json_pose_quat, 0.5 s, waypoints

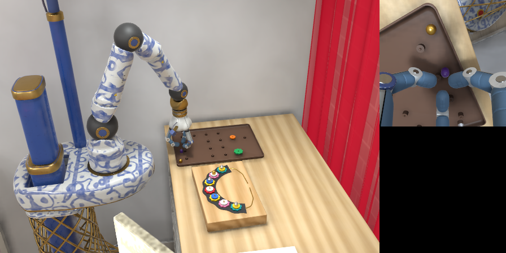R 352 124 881, 1 0 -100, -58 82 -1, 19, tips 0 -18 133, 15 8 133, -15 8 133. Base. Camera 245 -1366 1871, 8 85 -52, 99 -12 -4
{"arm": {"position": [0.352, 0.124, 0.881], "rotation": [0.004, -0.302, 0.953, -0.001], "gripper": 0.019, "thumb": [0.000, -0.018, 0.133], "index": [0.015, 0.008, 0.133], "middle": [-0.015, 0.008, 0.133]}, "base": [0.000, 0.000, 0.000]}

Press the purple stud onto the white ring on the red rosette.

{"arm": {"position": [0.351, 0.128, 0.876], "rotation": [0.006, -0.303, 0.953, 0.001], "gripper": 0.015, "thumb": [0.000, -0.015, 0.133], "index": [0.012, 0.007, 0.133], "middle": [-0.012, 0.007, 0.133]}}
